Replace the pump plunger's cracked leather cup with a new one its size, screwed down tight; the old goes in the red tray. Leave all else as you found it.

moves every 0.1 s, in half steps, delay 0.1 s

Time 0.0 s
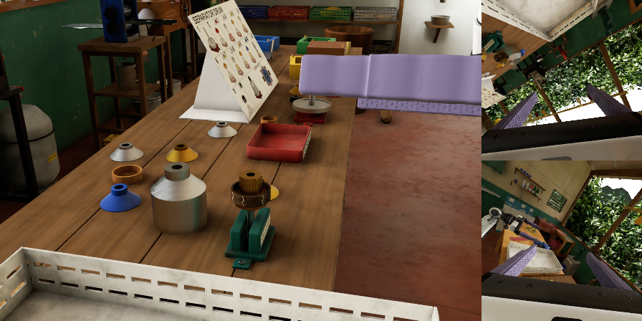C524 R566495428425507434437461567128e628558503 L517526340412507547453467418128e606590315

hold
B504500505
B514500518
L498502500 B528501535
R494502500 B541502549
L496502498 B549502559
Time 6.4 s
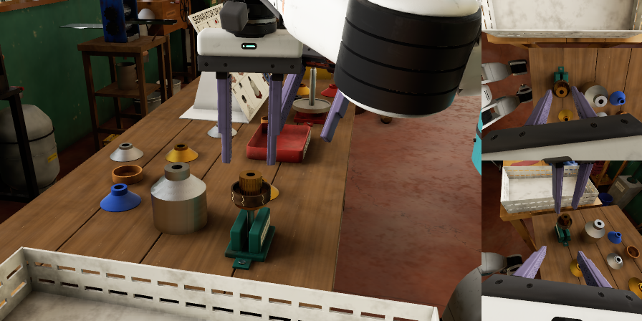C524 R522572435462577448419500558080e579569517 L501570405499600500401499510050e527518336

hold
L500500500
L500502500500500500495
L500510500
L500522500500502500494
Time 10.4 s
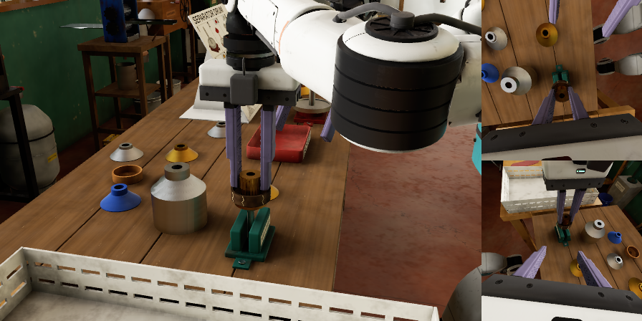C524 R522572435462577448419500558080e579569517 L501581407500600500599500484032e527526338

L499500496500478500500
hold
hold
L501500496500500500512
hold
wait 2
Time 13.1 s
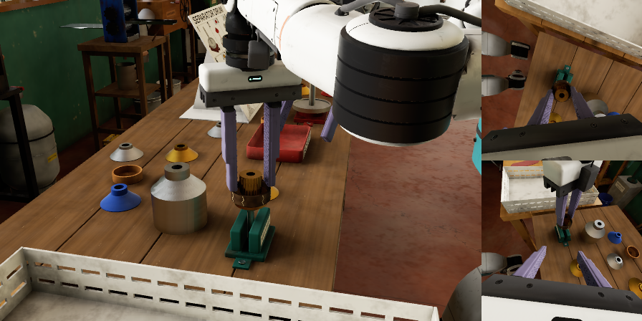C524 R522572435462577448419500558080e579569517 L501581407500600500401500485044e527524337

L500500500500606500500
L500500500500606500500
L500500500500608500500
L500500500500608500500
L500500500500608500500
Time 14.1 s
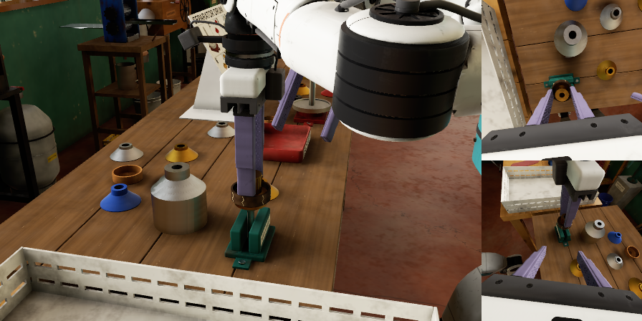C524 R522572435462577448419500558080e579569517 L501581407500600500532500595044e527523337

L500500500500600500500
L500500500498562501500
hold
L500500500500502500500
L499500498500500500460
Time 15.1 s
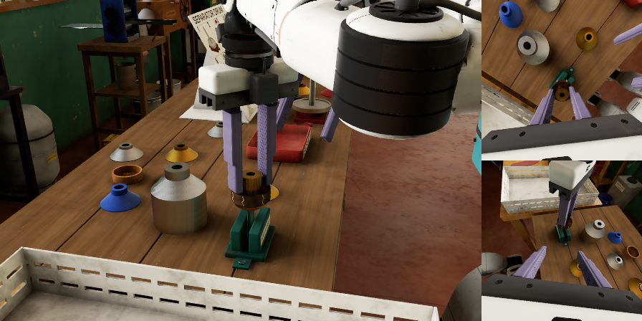C524 R522572435462577448419500558080e579569517 L501581407500600500585500552032e527523337

L498500501500492500500
L500500500500454500500
L500500500500412500500
L498500499500396500500
L498500499500394500500
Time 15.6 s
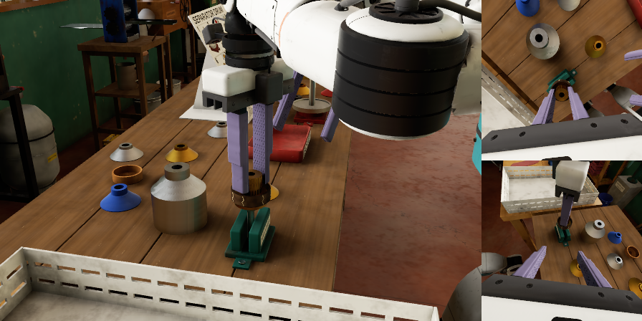C524 R522572435462577448419500558080e579569517 L501581407501600500563500578032e527523337

L498500499500392500500
L498500499500392500500
L498500499500392500500
L498500499500392500500
L498500499500392500500
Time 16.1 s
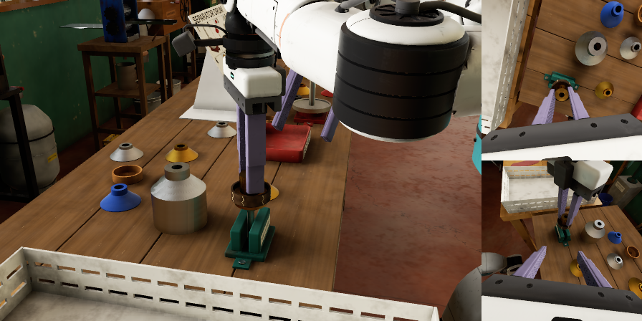C524 R522572435462577448419500558080e579569517 L501581407500600500466500594032e527523337

L499500496500392500500
L499500496500392500500
L499500496500392500500
L499500496500392500500
L499500496500392500500
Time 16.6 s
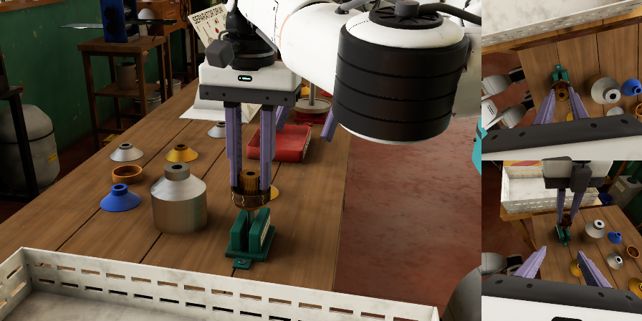C524 R522572435462577448419500558080e579569517 L501581407500600501402500520032e527524337

L499500496499392498500
L499500496499392498500
L501500496499392498500
L501500496499392498500
L501500498499392498500
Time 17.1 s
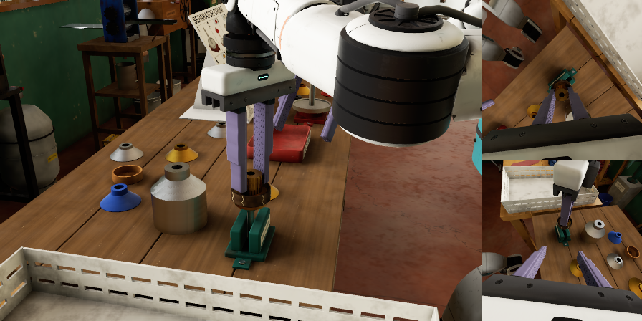C524 R522572435462577448419500558080e579569517 L501581407499600501433500426032e527524337

L501500498499392498500
L501500498499392498500
L501500498499392498500
L501500498500392500500
L501500498500394500500
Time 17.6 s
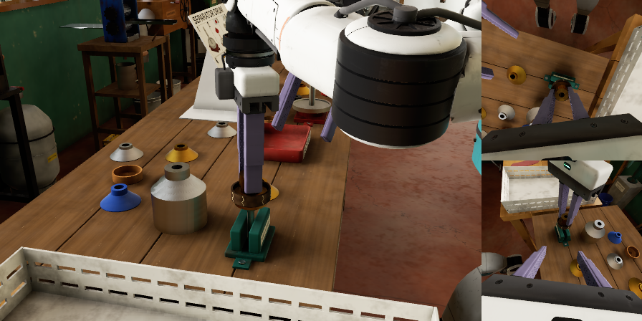C524 R522572435462577448419500558080e579569517 L501580407500600500529500404032e527525337

L501500498500394500500
L502500499500392500500
L500500500500392500500
L500500500500400500500
L500500500500438500500
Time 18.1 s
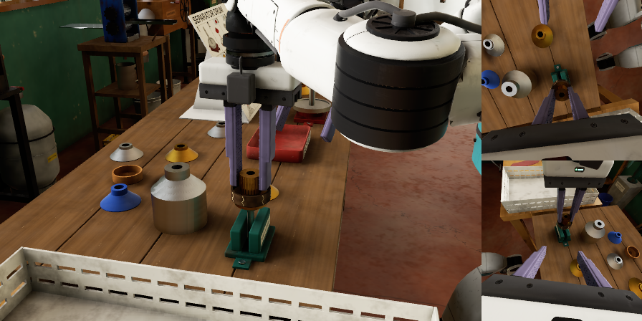C524 R522572435462577448419500558080e579569517 L501580407500600500597500475032e527525337

L500500500500478500500
hold
hold
L500500500500500500512
hold
hold
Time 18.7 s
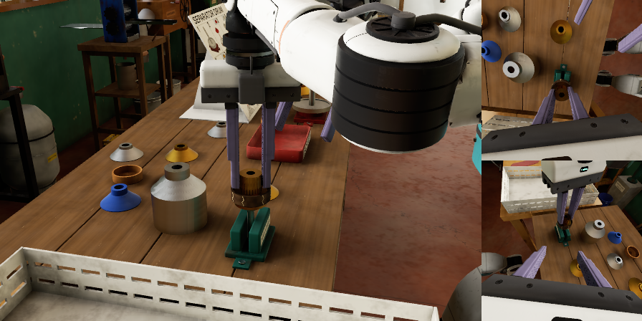C524 R522572435462577448419500558080e579569517 L501580407500600500600500503032e527525338

hold
L500500500500508500500
L500500500500546500500
L500500500500586500500
L500500500500604500500
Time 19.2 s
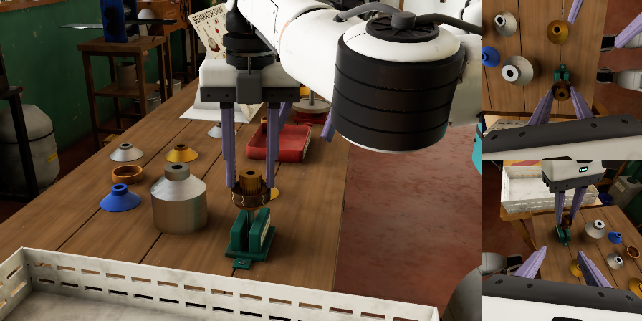C524 R522572435462577448419500558080e579569517 L501580407500600500599500488044e527525337

L500500500500608500500
L500500500500608500500
L500500500500608500500
L500500500500608500500
L500500500500606500500
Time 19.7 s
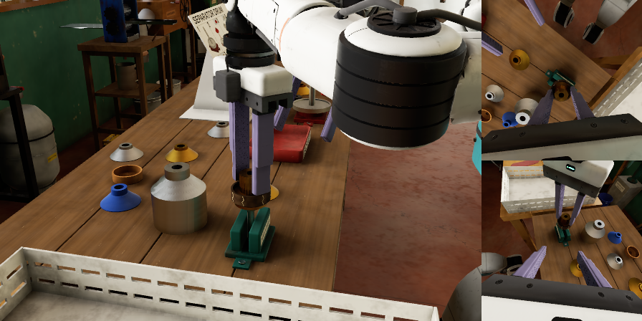C524 R522572435462577448419500558080e579569517 L501580407500600500542500409044e527525337

L500500500500606500500
L500500500500608500500
L500500500500608500500
L500500500500608500500
L500500500500608500500
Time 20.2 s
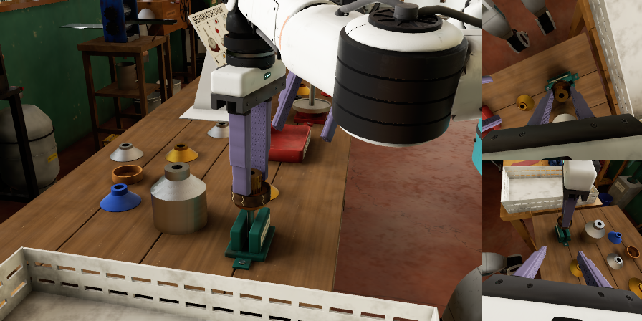C524 R522572435462577448419500558080e579569517 L501580407500600500444500417044e527524337

L500500500500606500500
L500500500500606500500
L500500500500608500500
L500500500500608500500
L500500500499608498500
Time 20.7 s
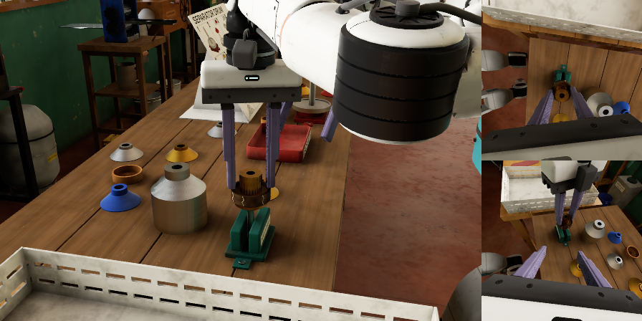C524 R522572435462577448419500558080e579569517 L501580407500600500400500505044e527523337

L500500500499608498500
L500500500500606500500
L500500500500606500500
L500500500500608500500
L500500500500608500500
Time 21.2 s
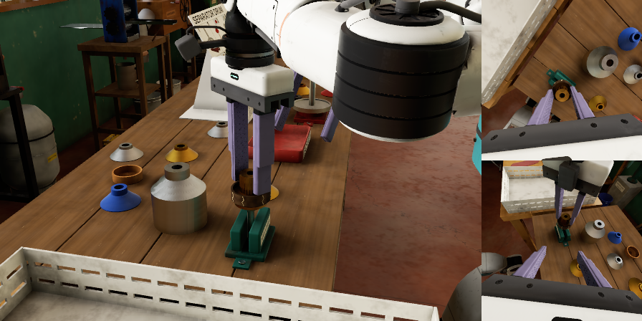C524 R522572435462577448419500558080e579569517 L501580407500600500453500588044e527523337

L500500500500608500500
L500500500500606500500
L500500500500606500500
L500500500500608500500
L500500500500600500500
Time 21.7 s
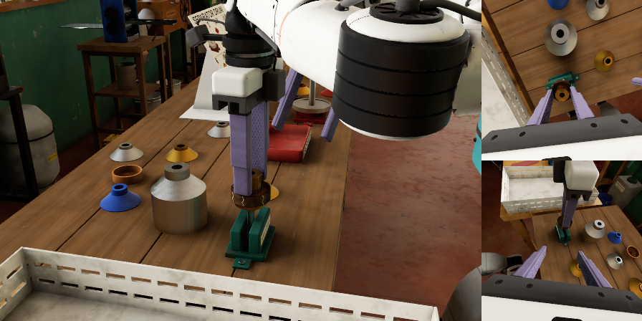C524 R522572435462577448419500558080e579569517 L501581407500600500551500586044e527523337

L500500500500562500500
hold
hold
L500498500500500500460
L500498500500500500460
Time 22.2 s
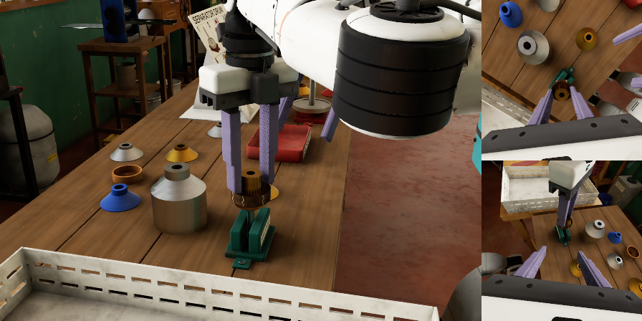C524 R522572435462577448419500558080e579569517 L501581407500600500585500552044e527523337

L498500501500500500460
hold
L500500500500500500466
hold
L499500498500492500500
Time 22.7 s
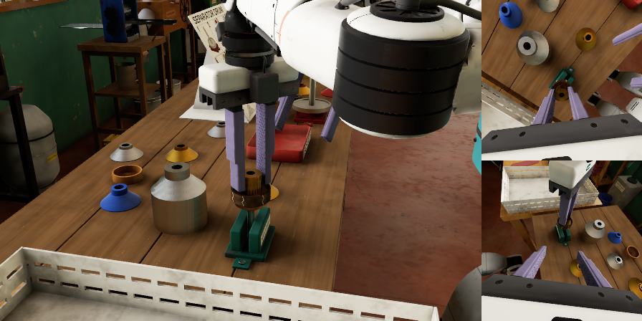C524 R522572435462577448419500558080e579569517 L501580407500600500585500552032e527523337

L499500498500454500500
L500500500500414500500
L499500498498396501500
L499500498500392500500
L498500499500392500500
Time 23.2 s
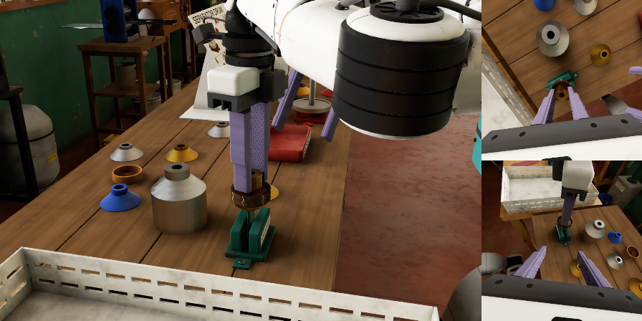C524 R522572435462577448419500558080e579569517 L501580407500600500546500589032e527523337

L498500499500392500500
L498500499500392500500
L499500498500392500500
L499500498500392500500
L499500498500392500500
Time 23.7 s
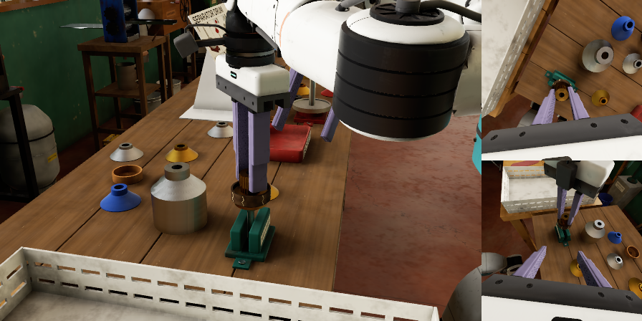C524 R522572435462577448419500558080e579569517 L501580407500600501447500585032e527523337

L499500496500392500500
L499500496500392500500
L499500496500392500500
L499500496500392500500
L499500496500392500500
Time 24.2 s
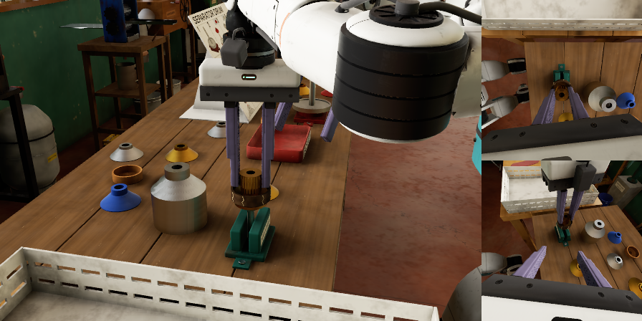C524 R522572435462577448419500558080e579569517 L501580407500600501400500499032e527523337

L499500496500392500500
L501500498499392498500
L501500498499392498500
L501500498500394500500
L501500498500394500500
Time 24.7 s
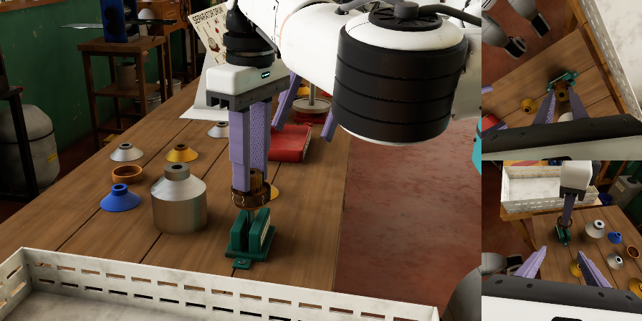C524 R522572435462577448419500558080e579569517 L501580407499600500450500414032e527524337

L501500498499392498500
L501500498499392498500
L501500498500392500500
L501500498500392500500
L501500498500392500500
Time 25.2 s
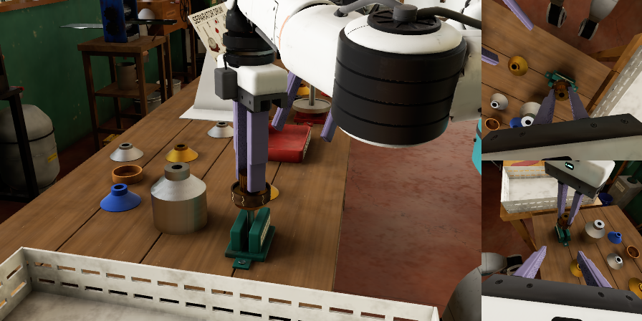C524 R522572435462577448419500558080e579569517 L501580407499600500548500412032e527524337

L500500500500392500500
L500500500500392500500
L500500500500400500500
L500500500500438500500
hold
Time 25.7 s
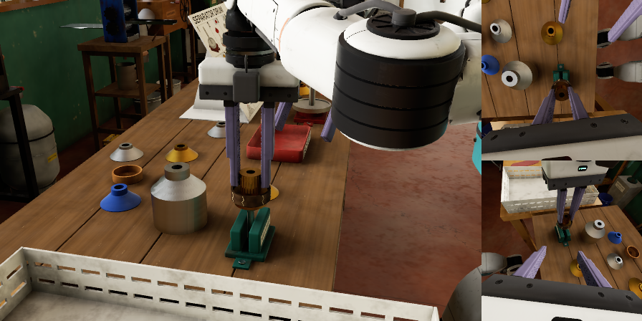C524 R522572435462577448419500558080e579569517 L501580407500600499600500494032e527525338

hold
hold
L500502500500500500512
hold
hold
hold
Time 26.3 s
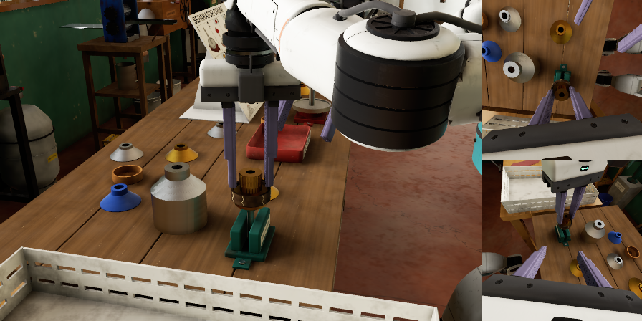C524 R522572435462577448419500558080e579569517 L501580407500600499600500503044e527525338

L500500500500524500500
L500498500500568500500
L500498500500598500500
L500500500500606500500
L500500500500608500500
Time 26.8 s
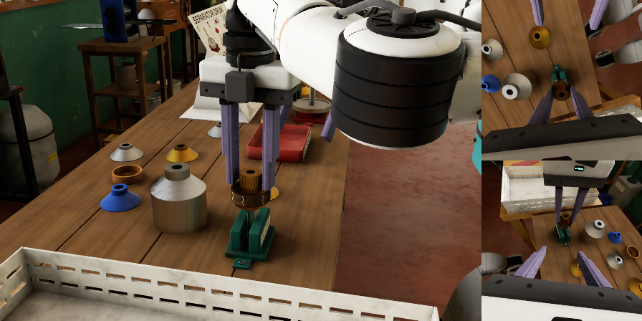C524 R522572435462577448419500558080e579569517 L501580407500600499587500451044e527525338

L500500500500608500500
L500500500500608500500
L500500500500608500500
L500500500500606500500
L500500500500606500500
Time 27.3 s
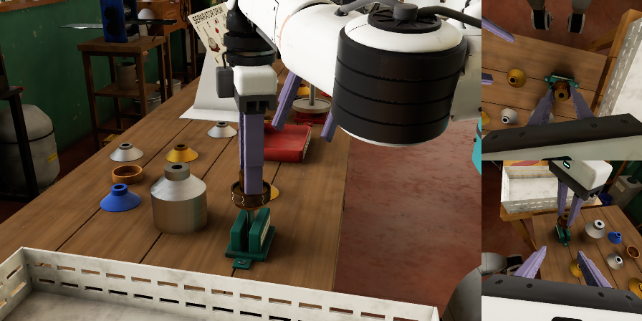C524 R522572435462577448419500558080e579569517 L501580407500600500502500400044e527524337

L500500500500608500500
L500500500500608500500
L500500500500608500500
L500500500500608500500
L500500500499606498500
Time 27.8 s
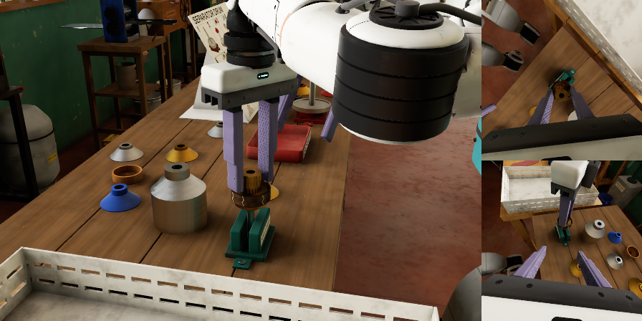C524 R522572435462577448419500558080e579569517 L501580407499600500415499447044e527524337

L500500500499606498500
L500500500500608500500
L500500500502608499500
L500500500500608500500
L500500500500606500500
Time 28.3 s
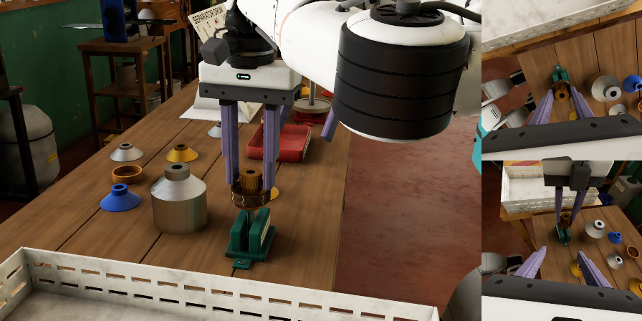C524 R522572435462577448419500558080e579569517 L501580407500600500411500545044e527523337

L500500500500606500500
L500500500500608500500
L500500500500608500500
L500500500500608500500
L500500500500608500500
